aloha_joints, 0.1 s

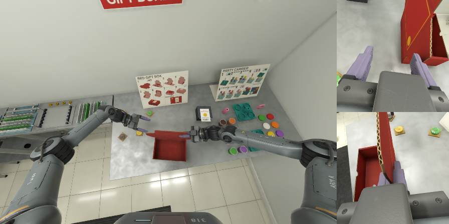R joints 61 53 -112 102 -7 17 44, 382 -88 1070, 6 85 -53, 100 -7 1, 7. L joints 46 39 -73 63 -58 35 5, 459 151 1034, -13 -84 -53, -99 15 1, 75. Torso joints 697. Base. Head 0 66. Camera 220 0 1807, 41 0 -91, 0 -100 0
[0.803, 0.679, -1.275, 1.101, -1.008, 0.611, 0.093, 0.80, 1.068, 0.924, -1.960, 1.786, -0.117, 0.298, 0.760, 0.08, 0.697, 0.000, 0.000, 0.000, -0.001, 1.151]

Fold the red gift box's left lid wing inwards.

[0.798, 0.676, -1.269, 1.108, -1.001, 0.599, 0.101, 0.80, 1.068, 0.926, -1.960, 1.788, -0.117, 0.295, 0.759, 0.00, 0.697, 0.000, 0.000, 0.000, -0.002, 1.151]
